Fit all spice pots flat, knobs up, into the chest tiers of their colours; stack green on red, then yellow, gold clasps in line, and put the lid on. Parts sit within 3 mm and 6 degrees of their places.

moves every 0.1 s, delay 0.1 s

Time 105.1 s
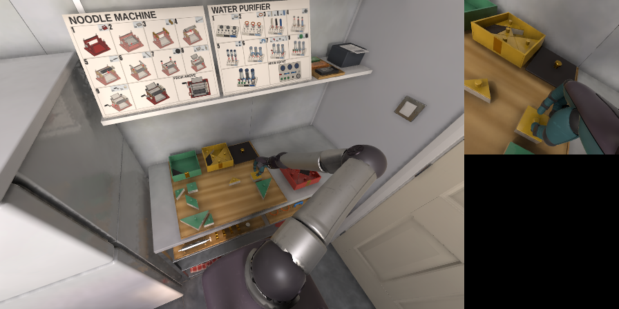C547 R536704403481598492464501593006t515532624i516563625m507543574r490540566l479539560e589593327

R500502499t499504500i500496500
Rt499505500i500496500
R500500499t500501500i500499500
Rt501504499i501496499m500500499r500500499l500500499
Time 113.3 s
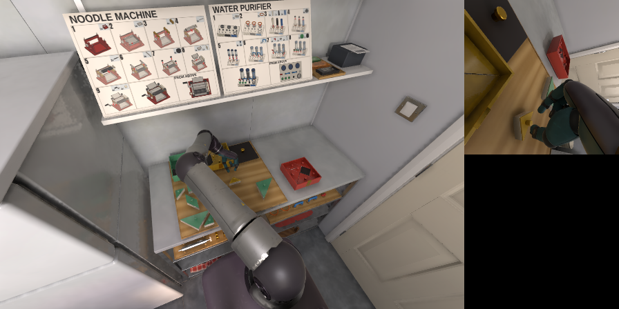C547 R501696403512588454597500525012t515528625i515566626m506544574r490540566l479539560e471610339

hold
R503506496
R502502498499501500500
hold
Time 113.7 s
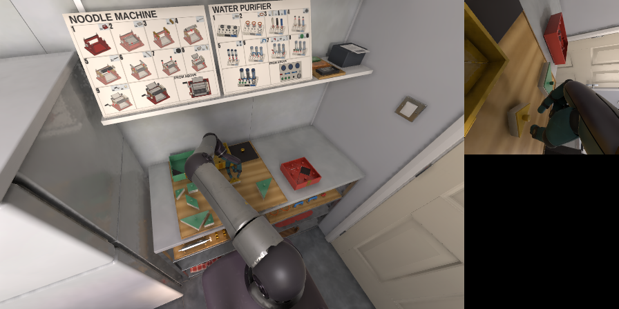C547 R505700396506581442599500511012t515528625i515566626m506544574r490540566l479539560e475615342

hold
hold
R501509499t500506500i500494500
R501517499
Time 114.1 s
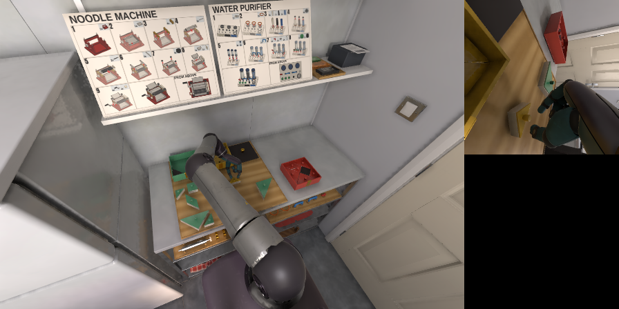C547 R505701396506581441599500510012t515528625i515566626m506544574r490540566l479539560e476615342

R501518499t500506500i501494500
R501511500t500506500i501494500
Rt500506500i501494500
Rt500502499i500497499
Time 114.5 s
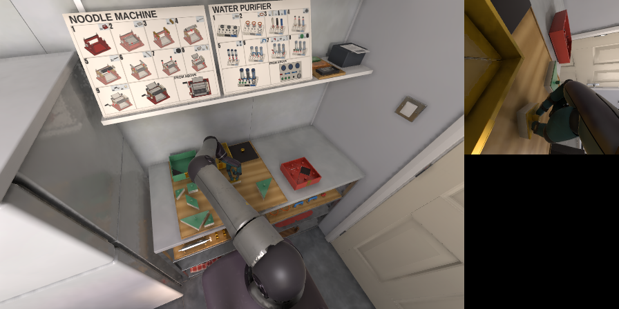C547 R505706396506581441599500510002t515535625i516559626m506544574r490540566l479539560e477619343

Rt501506498i501495498m500500499r500500499l500500499
Rm500500497r500500497l500500498
R501500499t501508498i501494498l500500497
Rt501507498m500500497r500500497
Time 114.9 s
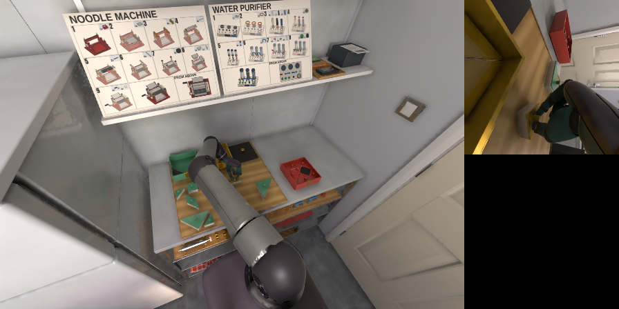C547 R505706396506581441599500510001t515535625i516558626m506544572r490540564l479539558e477619343

Rm500500497r500501498l500501498
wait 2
R501499499
R501494499m500500499r500501499l500500499
R501487499
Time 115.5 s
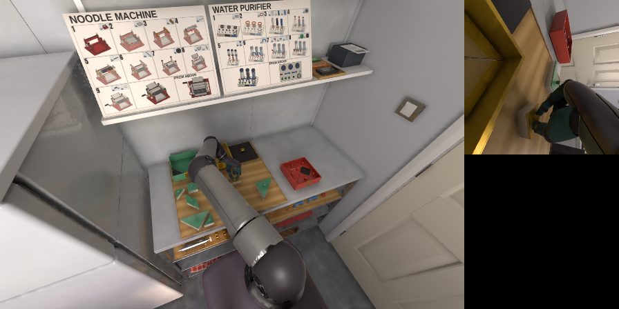C547 R505706396506581441599500510001t515535625i516558626m506544569r490541562l479540556e477619343

R501473499
R501463500501499500500
R499459503500495500500
R496462507500488500500e486480488
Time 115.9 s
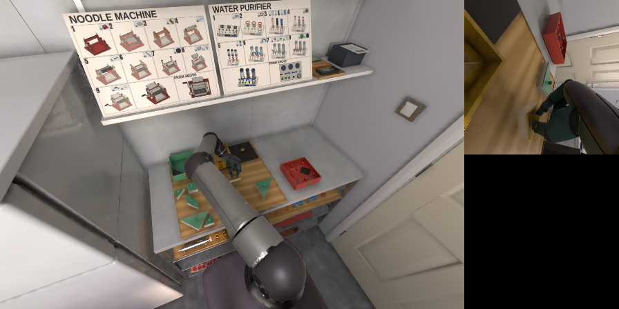C547 R505697396506581442599500511001t515536625i516558626m506544569r490542561l478540555e475614342

R492472515500475500500e481485484
R488482522500464500500
R486491527500455500500
R485496530500450500500
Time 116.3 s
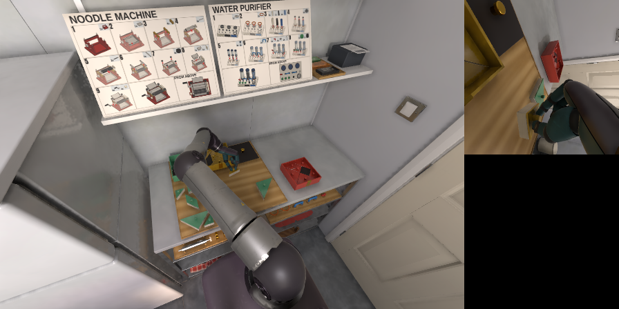C547 R503689401523581446592501539001t515536625i516558626m506544569r490542561l478540555e470607337

R484498530501448500500
R484498530501447500500
R485499530501447500500
R485499529501446500500
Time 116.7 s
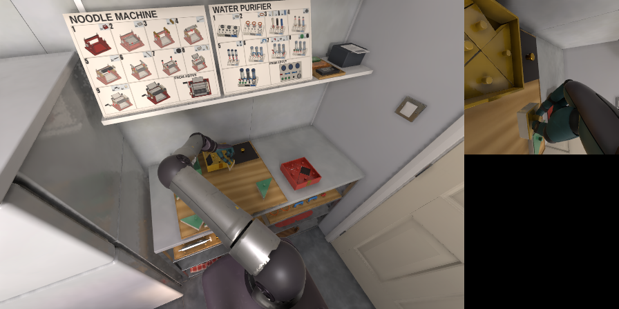C547 R499688413549581468554501584001t515536625i516558626m506544569r490542561l478540555e462602328

R486499529501446500500
R487499529501446500500
R488499529501447500500
R489499529501447501500
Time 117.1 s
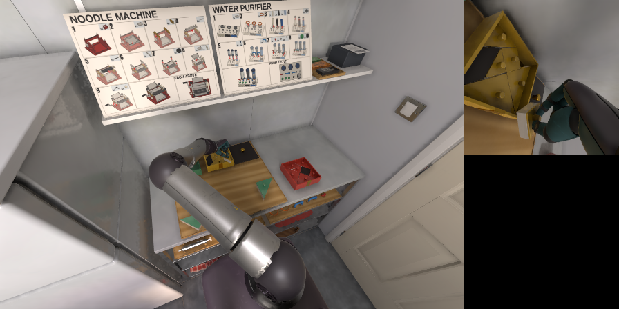C547 R495688423559581498503501600001t515536625i516558626m506544568r490542561l478540555e460594323

R489500529500447501500
R490500529500447501500
R491499527500451501500
R492498526501454502500e587479548
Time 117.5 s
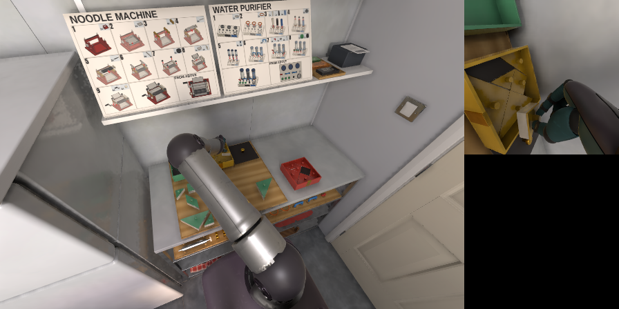C547 R490688436548580535440502580001t515536625i516558626m506544568r490542561l478540555e472585332

R493496525501458503500e588489543
R494495525501460503500e570504535
R496495524500462502500e548517527
R496499523500462501500e530531523
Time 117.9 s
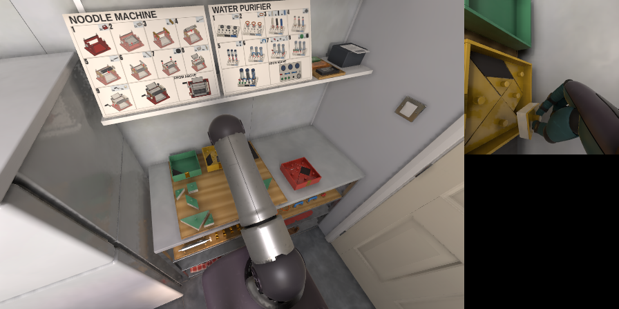C547 R486688445525580554409500542001t515536625i516558626m506544568r490542561l478540555e497580345

R496502523499462501500
R498505519499466500500
R500506513499475500500
R501505506499485500500
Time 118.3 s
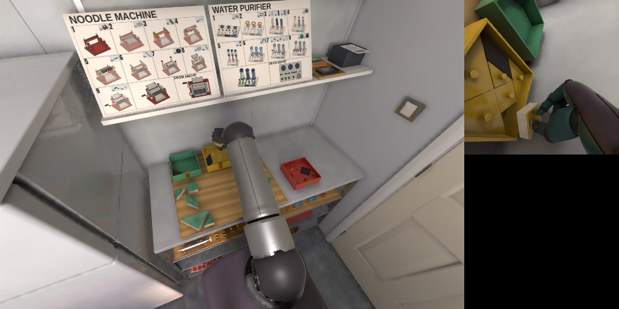C548 R484688452504580559400500506001t515536625i516558626m506544569r490542561l478540555e506592352

hold
Rt502506499
hold
hold
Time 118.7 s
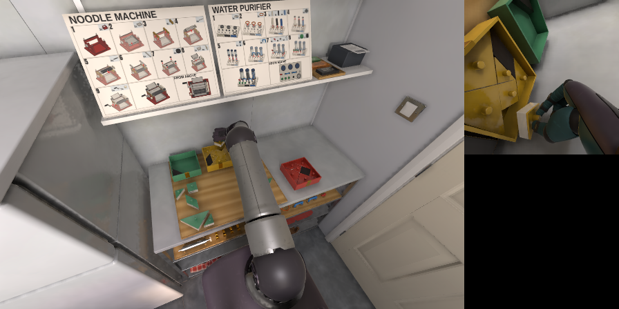C548 R483689454496581558400500493001t515535625i516558626m506544568r490542561l478540555e509598355

hold
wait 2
R500499499
R499499499
hold
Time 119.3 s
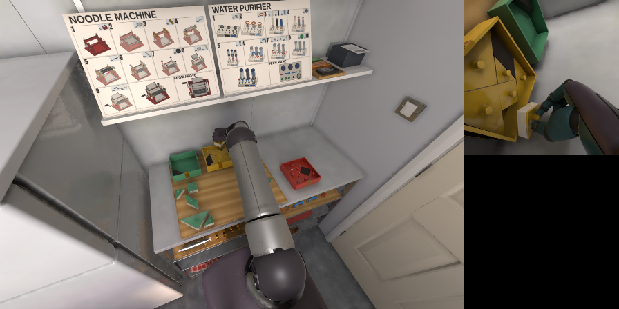C548 R483689454496581558400500493001t516535625i516558626m506544568r490542561l478540555e509598355

hold
hold
R501501499501498497500
R502503499502496495500
R502507499
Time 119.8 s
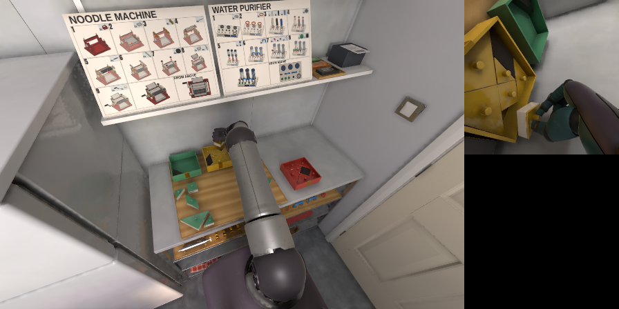C548 R483690454496581559400501492001t516535625i516558626m506544568r490542561l478540555e508598355

R501511499501498497500
R501515500t500507498
R500517501
R500518501
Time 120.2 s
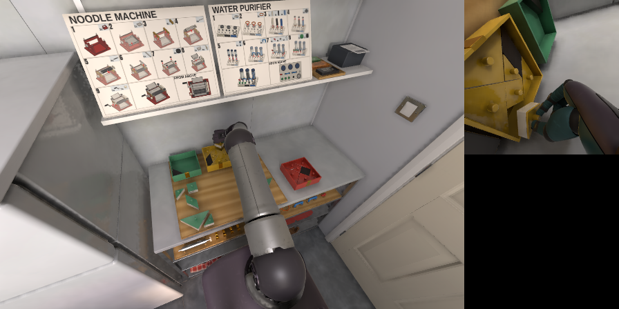C548 R483693454498580560401506489001t516535625i516558626m506544568r490542561l478540555e508601355

R500516500
R500511499
R500505499
hold
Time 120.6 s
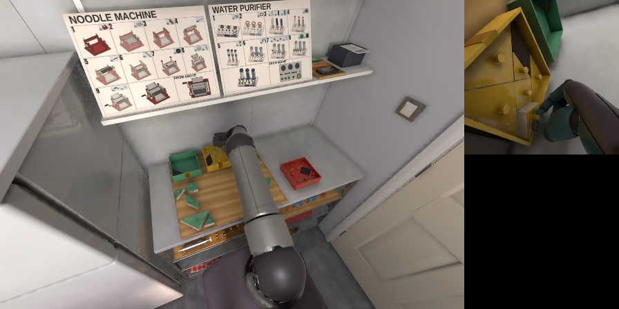C548 R483699455498580560401506489000t516536625i516558626m506544568r490542561l478540555e508606356

R501500499
hold
hold
R501505499
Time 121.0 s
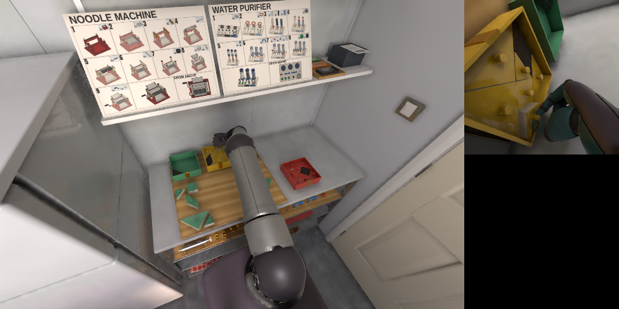C547 R483699455498580560401506489000t516536625i516558626m506544568r490542561l478540555e508607356

R501510498
R500512498
R500509499
hold
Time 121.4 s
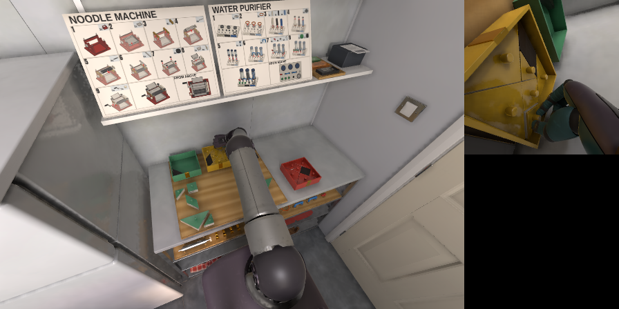C548 R483702455498580560401506489000t516536625i516558626m506544568r490542561l478540555e508609356

hold
hold
hold
R500500499t500503499i501497499
Rt501500500i500499500
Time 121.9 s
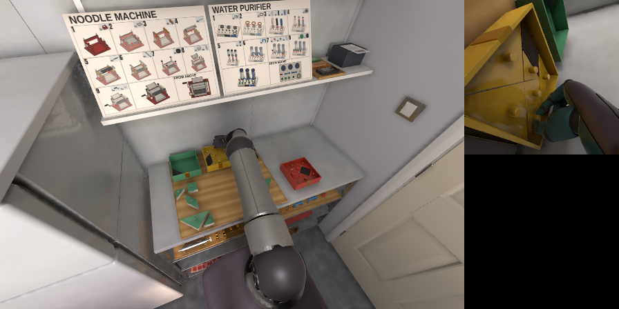C548 R483703455498580560401506489000t516536625i516558626m506544568r490542561l478540555e509610356

Rt500498500i500502500
R501499499t500496500i499504500
R501493499t499491499i499509499m500500502r500500501l500500501
R501485499t500493499i499509499m500499503r500500502l500499502
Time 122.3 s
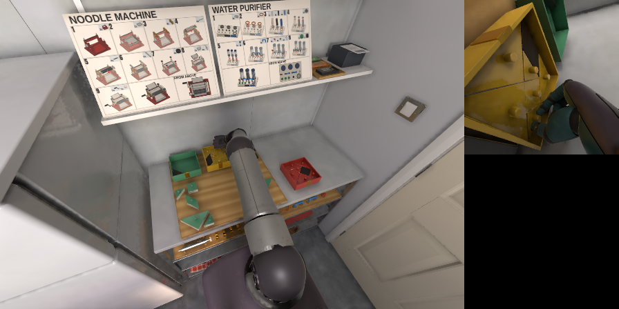C547 R483704455498580560401506489005t516532625i516561626m506544568r490542561l478540555e509610356

R500471499t499496500i499504500m500499504l500499504
R500462499r500500502l501499503
R500462499t500501500m500500502r499500502
R501470498m500501502l500500501
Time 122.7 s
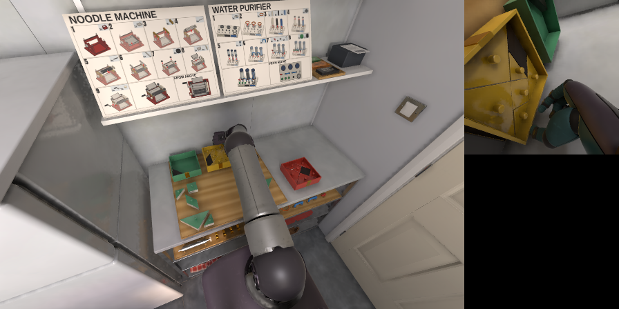C548 R483694455498580560401506489013t515527625i515567626m506543572r490542563l479539558e508604355

R501482498i500499500
R501491499r500499501
hold
hold
